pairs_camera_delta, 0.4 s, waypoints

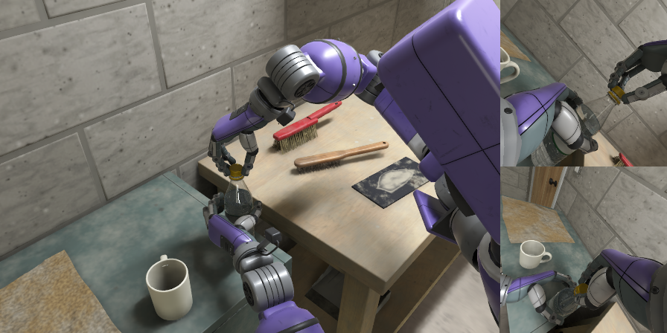R -29 5 804, 3 80 60, -99 -7 15, 20, tips 15 28 125, 21 62 125, 4 65 125, -12 57 122. L -25 76 867, 24 -50 83, 97 15 -19, 64, tips 15 -7 125, 21 -86 126, 4 -85 125, -12 -86 122. Camera 1585, -4 -80 -59

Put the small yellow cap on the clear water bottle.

R: position x=+0 y=+2 z=-1 rotation rx=+0.3 ry=+7.2 rz=+5.5 grip=-15 thumb thumb_x=+1 thumb_y=+22 thumb_z=-7 index index_x=-1 index_y=-12 index_z=-4 middle middle_x=+0 middle_y=-9 middle_z=-3 ring ring_x=+0 ring_y=+1 ring_z=+0 | L: position x=+1 y=+2 z=-2 rotation rx=+0.0 ry=+0.0 rz=+0.0 grip=-11 thumb thumb_x=+0 thumb_y=-5 thumb_z=+0 index index_x=+0 index_y=+7 index_z=+0 middle middle_x=+0 middle_y=+8 middle_z=+0 ring ring_x=+0 ring_y=+8 ring_z=+0
